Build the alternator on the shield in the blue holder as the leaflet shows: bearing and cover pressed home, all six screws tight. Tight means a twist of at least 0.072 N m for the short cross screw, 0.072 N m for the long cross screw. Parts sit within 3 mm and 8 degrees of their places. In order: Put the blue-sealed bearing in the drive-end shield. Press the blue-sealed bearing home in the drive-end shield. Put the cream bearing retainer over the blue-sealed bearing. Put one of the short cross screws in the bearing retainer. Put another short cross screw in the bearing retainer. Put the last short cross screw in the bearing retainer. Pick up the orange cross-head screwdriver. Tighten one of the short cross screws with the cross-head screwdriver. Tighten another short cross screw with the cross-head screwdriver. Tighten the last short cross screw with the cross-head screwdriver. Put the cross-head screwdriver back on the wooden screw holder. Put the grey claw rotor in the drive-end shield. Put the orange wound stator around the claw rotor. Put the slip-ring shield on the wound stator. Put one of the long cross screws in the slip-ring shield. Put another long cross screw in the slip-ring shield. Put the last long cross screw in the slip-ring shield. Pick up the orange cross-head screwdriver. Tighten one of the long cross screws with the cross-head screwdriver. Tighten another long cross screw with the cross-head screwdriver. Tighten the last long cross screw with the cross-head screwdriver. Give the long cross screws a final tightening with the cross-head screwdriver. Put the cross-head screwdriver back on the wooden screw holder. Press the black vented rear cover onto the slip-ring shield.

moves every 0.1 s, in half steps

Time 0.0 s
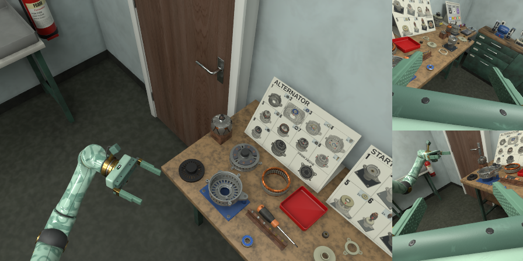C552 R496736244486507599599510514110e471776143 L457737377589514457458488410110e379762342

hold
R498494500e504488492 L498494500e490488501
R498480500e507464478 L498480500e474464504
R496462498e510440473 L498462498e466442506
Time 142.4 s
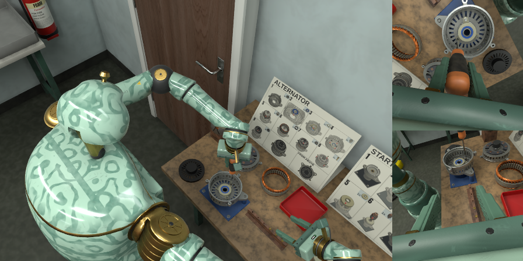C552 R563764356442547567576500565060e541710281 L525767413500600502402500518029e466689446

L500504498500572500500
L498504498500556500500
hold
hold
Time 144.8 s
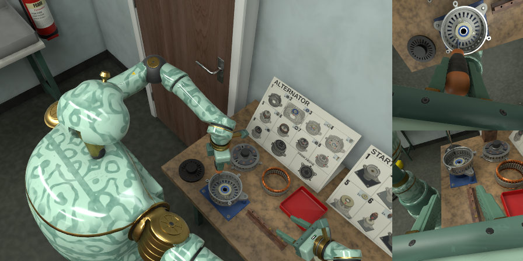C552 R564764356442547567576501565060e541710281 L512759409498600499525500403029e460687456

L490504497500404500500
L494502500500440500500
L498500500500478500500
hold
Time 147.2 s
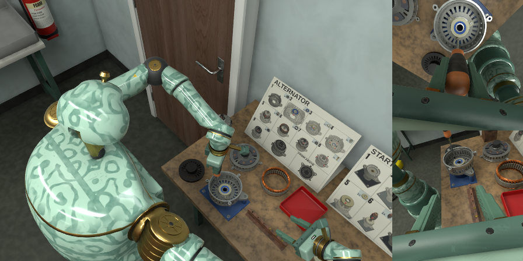C552 R563764356442547567576500565060e541710281 L511766410498600501453500412029e462687454

L500506500500616500500
L500506500500616500500
L502506500500614500500
L502506500500614500500e502500500
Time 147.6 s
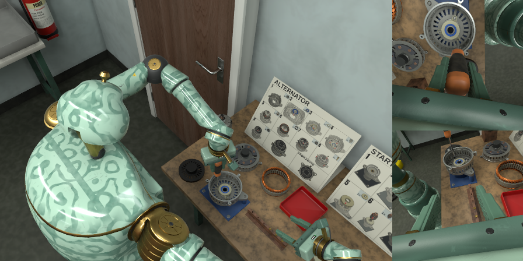C552 R563764356442547567576500565060e541710281 L511766410499600502403500477029e462684453

L500506500500616500500
L500506500500616500500
L500506500500614502500
L502506498500614502500
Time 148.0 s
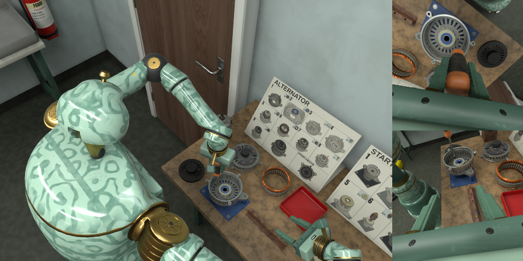C552 R563764356442547567576500565060e541710281 L511766410501600502413500549029e461682453

L500506498500614502500
L500506498500614500500
L498506500500606500500
L500506500500568502500
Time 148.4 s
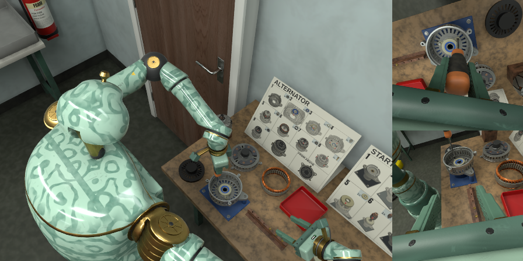C552 R563764356442547567576500565060e541710281 L511766410502600501486499599029e461681453

L500506500500526502500
hold
hold
L498492500498498500500
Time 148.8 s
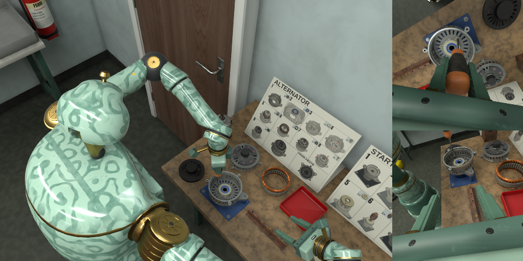C552 R563764356442547567576500565060e541710281 L511766410502600501497499600029e461681453

L498480500498490500500
L500482500498468500500
L498492500500444500500
L498498500500418500500
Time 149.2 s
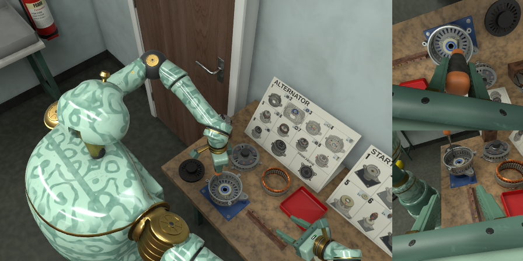C552 R563764356442547567576501565060e541710281 L511764410502600500480500598029e461679453

L500500500500398498500
L500500500500390498500
L498500500498388498500
L498500500498388498500
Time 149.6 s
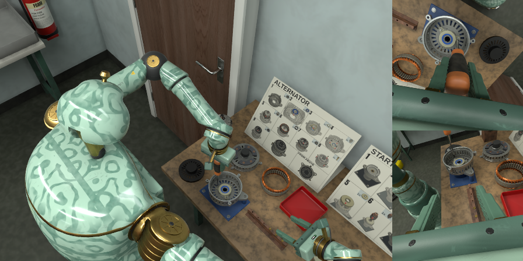C552 R564764356442547567576501565060e541710281 L511764410501600502413500549029e461681453

L498500500498388498500
L500500500500388498500
L498500500500388500500
L498500498498388498500
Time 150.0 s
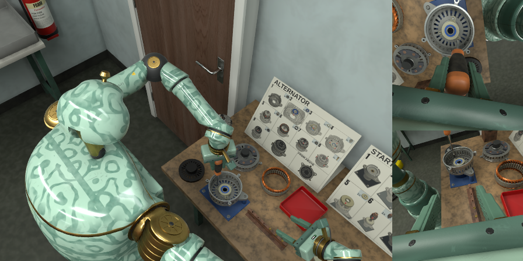C552 R564764356442547567576501565060e541710281 L511764410499600502405500467029e461682453

L498500500498388498500
L498500500500388498500e498520506
L498500500500386500500
L500500500498388498500
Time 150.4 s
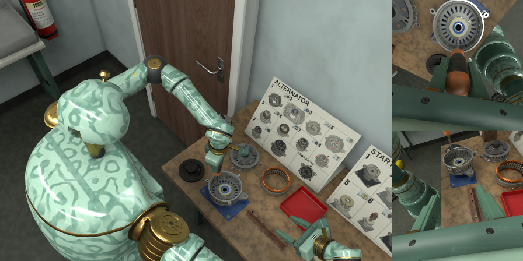C552 R564764356442547567576501565060e541710281 L511764410498600501462500408029e461686455

L500500500500388498500
L498500498500388500500
L498498498500388500500
L500500500498388498500
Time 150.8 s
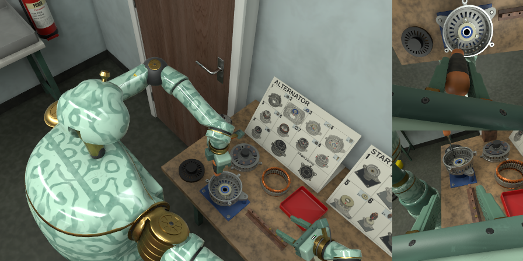C552 R564764356442547567576501565060e541710281 L511765410498600500543501410029e461690456

L500500500498388498500
L498500500500388498500
L498500498500388500500
L500500498498388500500
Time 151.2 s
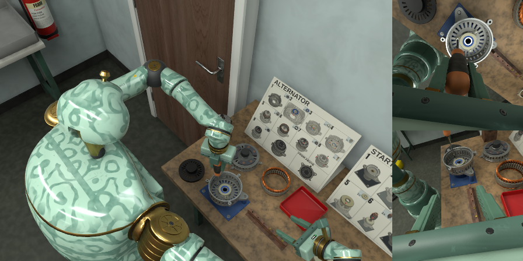C552 R563764356442547567576501565060e541710281 L511765410499600499596500472029e460694458

L500500500498396498500
L498506500500434498500
L498514500500478500500
L500512500500514500500
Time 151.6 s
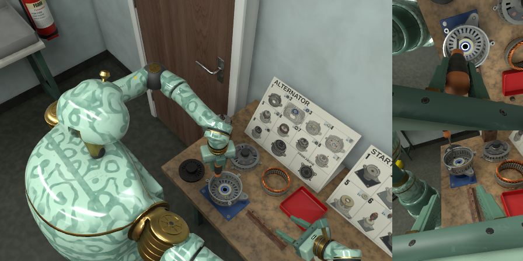C552 R563764356442547567576501565060e541710281 L511766410500600498598500522029e459697459

L500506500500540500500
L500508500500572500500
L500506500500600502500
L498506500502614500500
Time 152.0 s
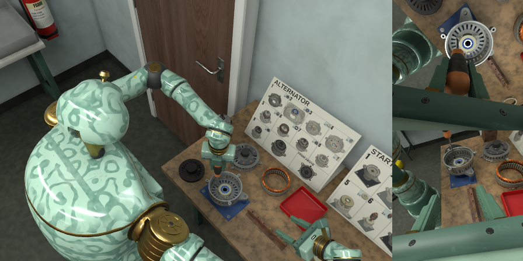C552 R563764356442547567576500565060e541710281 L511766410499600498596501473029e460695458

L498506500502618500500
L498506500502618500500
L500506502500618500500
L500506502500618500500
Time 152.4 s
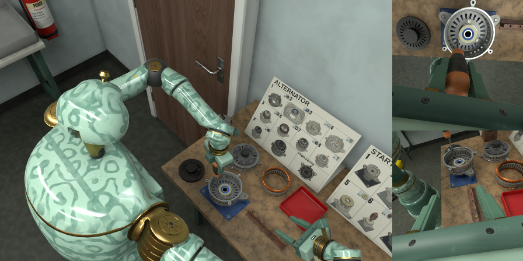C552 R563764356442547567576500565060e541710281 L511766410498600499551500414029e461690456

L500506500502616500500
L500506500502616500500
L500506500500618500500
L500506502500618500500
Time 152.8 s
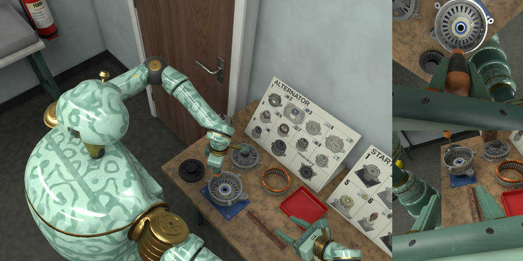C552 R563764356442547567576500565060e541710281 L511766410497600501459500409029e462686454

L500506500500618500500
L502506500500618500500
L502506498500618500500
L502506500500618500500
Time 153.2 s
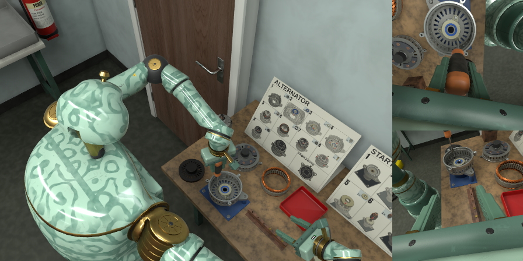C552 R563764356442547567576500565060e541710281 L511766410499600503404500473029e462683453

L500506500498618500500
L500506500498616500500
L500506498500618500500
L500506498500618502500
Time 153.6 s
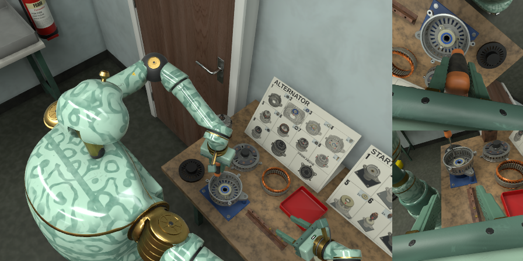C552 R563764356442547567576500565060e541710281 L511766410501600502417500556029e462681453

L500506498500618502500
L500506498500618502500
L498506498500610502500
L498506498500568500500
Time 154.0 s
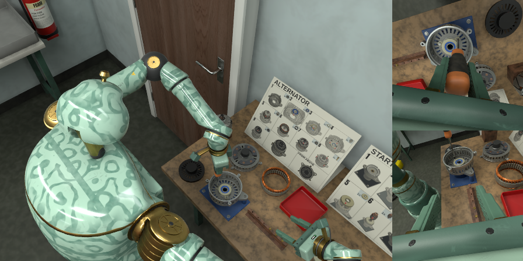C552 R563764356442547567576500565060e541710281 L511766410502600501487499599029e462680452

L498506500498526500500
hold
hold
L498492498500498500500
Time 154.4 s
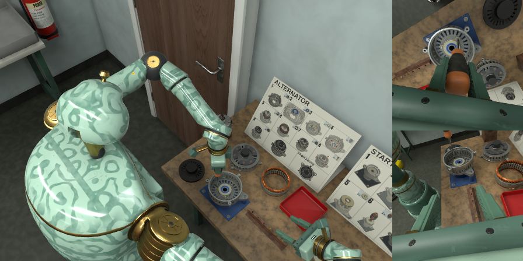C552 R563764356442547567576500565060e541710281 L511766410502600500498500600029e461680453

L498480498500490500500
L500482500498468500500
L500492500498442500500
L498498500500416500500
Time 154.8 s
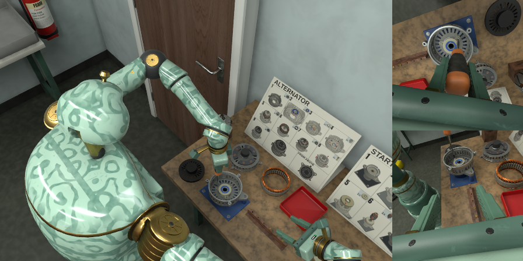C552 R563764356442547567576500565060e541710281 L511764410502600500474500596029e461679453

L498500500500398500500
L500500500498390498500e500514506
L500500500498388498500
L498500502500388498500
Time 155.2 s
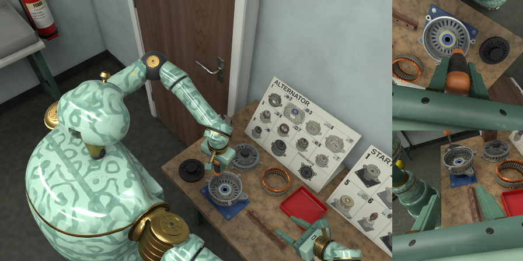C552 R563764356442547567576501565060e541710281 L511764410501600501413500549029e461681453

L498500500500388498500
L498500498498388498500
L498500500498388498500
L498500502500388500500
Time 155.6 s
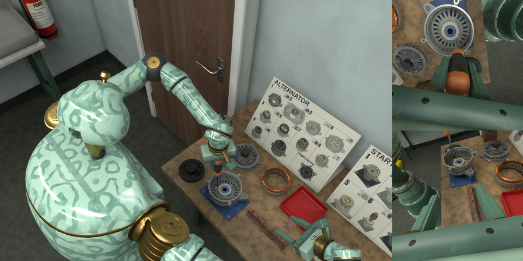C552 R564764356442547567576500565060e541710281 L511764410500600502406500467029e461683454

L498500500500388500500
L498500498500388498500
L500500498500388498500
L498500500498388498500
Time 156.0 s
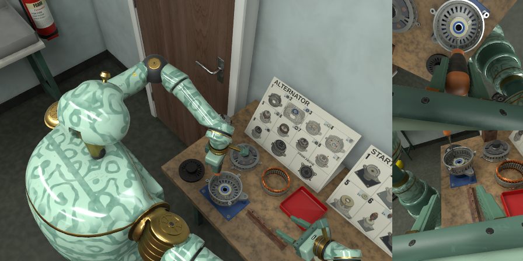C552 R564764356442547567576501565060e541710281 L511765410498600501462500408029e461685454

L498500500498388498500
L500500500500388498500
L500500500500388500500
L500498498498388500500
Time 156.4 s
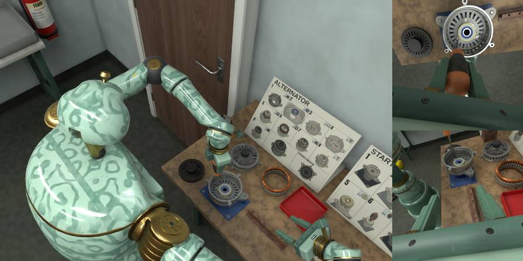C552 R563764356442547567576501565060e541710281 L511765410498600499543500410029e461688456

L500498498498388498500
L498500500500388498500
L498500500500388500500
L500500500500388500500
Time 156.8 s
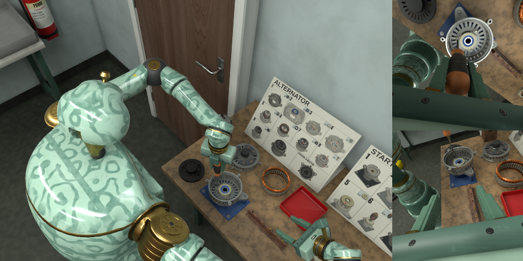C552 R563764356442547567576501565060e541710281 L511765410499600498596500472029e460691458

L500502498498394498500
L498508498498434498500
L498512500500480500500
L498510500500514500500
